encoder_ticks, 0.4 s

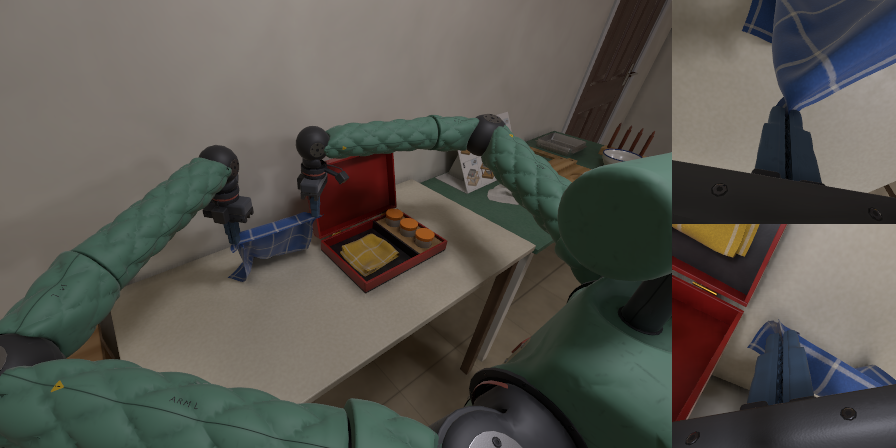R joints 103 24 -92 98 -78 92 31, 756 43 997, 1 0 -100, -68 73 -1, 2. L joints 106 52 -96 104 100 -94 4, 768 283 996, 0 0 -100, -74 -67 0, 2. Torso joints 525. Base. Camera 57 457 1531, 67 -47 -58, -57 -82 1
3222,2319,1002,3157,1155,3090,2400,2,3252,2643,958,3231,3189,980,2093,2,525,0,0,2048

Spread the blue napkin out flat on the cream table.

3207,2340,979,3270,1138,3050,2487,0,3232,2704,944,3350,3167,1010,2148,1,524,0,0,2048
